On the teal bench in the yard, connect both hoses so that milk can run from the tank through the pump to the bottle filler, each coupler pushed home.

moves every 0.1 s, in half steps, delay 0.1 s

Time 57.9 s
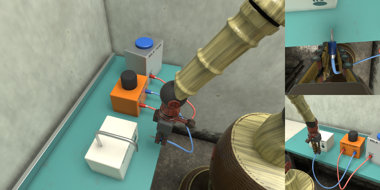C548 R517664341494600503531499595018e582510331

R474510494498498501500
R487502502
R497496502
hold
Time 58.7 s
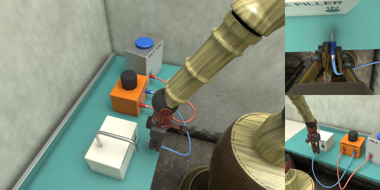C548 R512668338493600502529500596018e576513330

R485496510
R481496511
R476498512
R474496511
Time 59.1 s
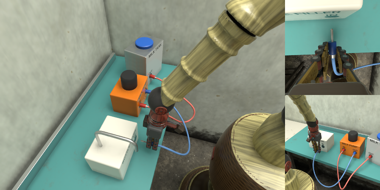C548 R508668340494600502529500596018e574513331

R475496510
R480496509
R486498507
R489496505
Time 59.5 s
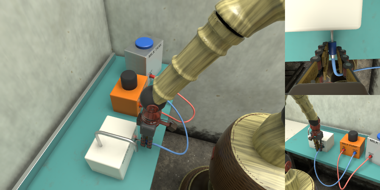C548 R503668342494600502529500596018e570515332

hold
hold
R503496501
hold
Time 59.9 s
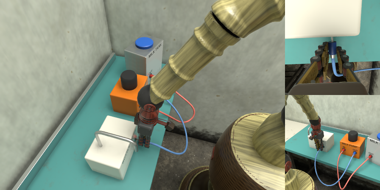C548 R501668342494600502529500596018e569515332

R497496502
R468496510499498503500
R439496518500498507500
R444496517
hold
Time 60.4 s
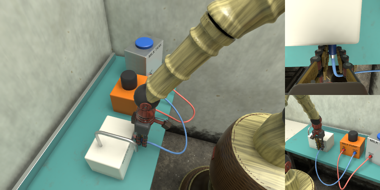C548 R497668344494600502529500596018e566517333

hold
hold
hold
hold
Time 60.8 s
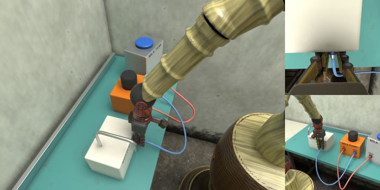C548 R496668344494600502528500596018e564518334

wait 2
R479496505501500504500
R488496504501500502500
R498496501
R507496500499500503500
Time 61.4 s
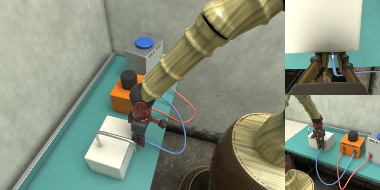C548 R496668344495600502529500596018e564518333

R509498499
hold
R509496499
R509496499500500500500
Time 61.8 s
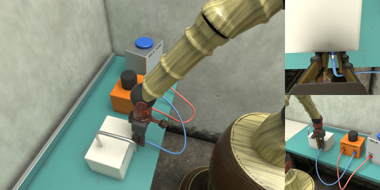C548 R496668344494600502529500596018e566517333

hold
hold
R504496499
R501496502500500500517
hold
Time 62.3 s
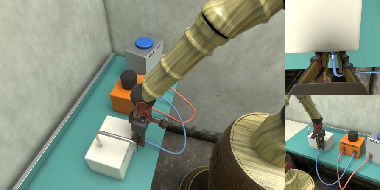C548 R496668344494600502529500596018e566517333

hold
hold
hold
R503498501
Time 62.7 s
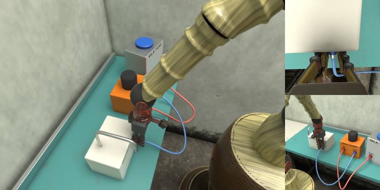C548 R496668344494600502529500596024e566517333

hold
hold
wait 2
R503484501
R506468501
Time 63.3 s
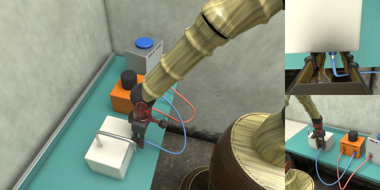C548 R496668344494600502529500596035e565517333

R509450499
R515438497
R521424495
R530416494499500498540
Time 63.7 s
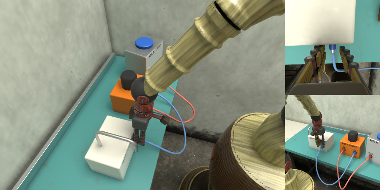C548 R497659344494600502529500596035e572513332

R533416492
R538420491
R539430490
R539442490
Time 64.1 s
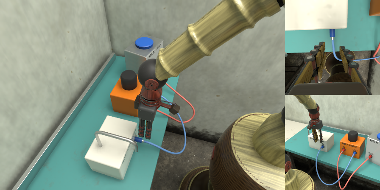C548 R504643342494600502529500596035e587505330

R531458493
R524472496
R513484498
hold
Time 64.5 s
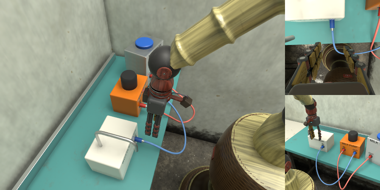C548 R510634340494600502529500596059e597501328

hold
hold
hold
hold
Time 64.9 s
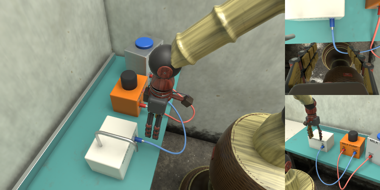C548 R510633340495600502529500596075e597501328

hold
hold
hold
hold
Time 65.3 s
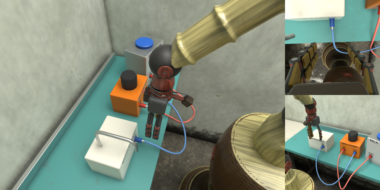C548 R510633340495600502529500596075e598501328

hold
hold
hold
hold
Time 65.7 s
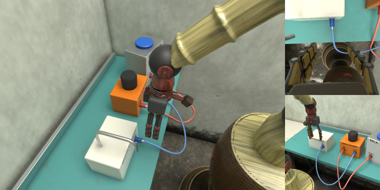C548 R510633340495600502529500596075e597501328

done
